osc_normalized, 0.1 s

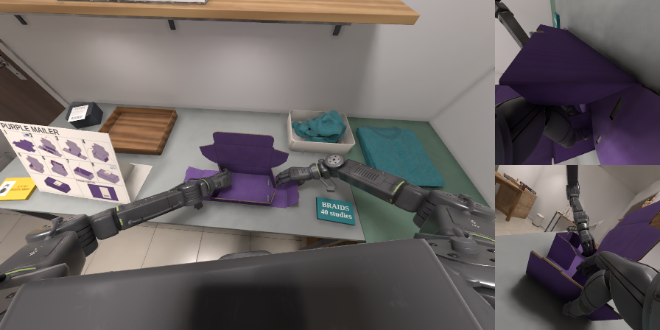R 401 -200 31, -7 39 -92, 16 91 37, 62, tips 8 9 106, 18 83 105, 3 83 105, -10 84 102, -23 82 89. L 477 56 21, 76 -8 -65, 6 100 -4, 0, tips 11 -21 104, 17 -35 103, 4 -32 102, -10 -40 101, -22 -40 91. Base. Head -6 57. Camera 121 -7 662, 54 -5 -84, -10 -100 0

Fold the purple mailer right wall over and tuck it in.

[0.000, 0.000, 0.000, -0.006, 0.000, 0.000, -0.61, 0.009, -0.013, -0.004, 0.001, -0.012, 0.001, 0.000, -0.010, 0.000, 0.000, -0.011, 0.000, 0.001, -0.012, 0.006, 0.000, 0.000, 0.000, 0.000, 0.000, 0.000, 1.00, 0.000, 0.000, 0.000, 0.000, 0.000, 0.000, 0.000, 0.000, 0.000, 0.000, 0.000, 0.000, 0.000, 0.000, 0.000, 0.000, 0.000, 0.000, 0.000, 0.000]
